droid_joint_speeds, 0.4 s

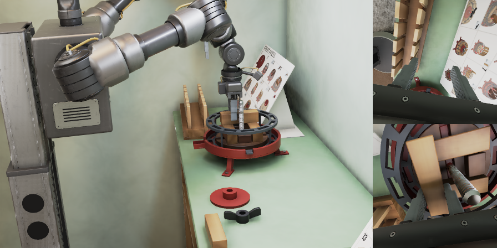R joints 108 -16 -117 70 -65 27 3, 527 75 138, 0 0 -100, -9 -100 0, 33. L joints 130 39 -133 88 -76 30 37, 552 401 272, 0 0 -100, 100 -8 0, 60. Torso joints 711. Base. Camera 141 -1444 676, 14 93 -34, 98 -17 -6

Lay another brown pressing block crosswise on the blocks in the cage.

[0.04, 0.01, 0.02, 0.02, -0.02, 0.02, 0.00, 0.56, 0.00, 0.00, 0.00, 0.00, 0.00, 0.00, 0.00, 0.45, 0.000, 0.000, 0.000, 0.000]
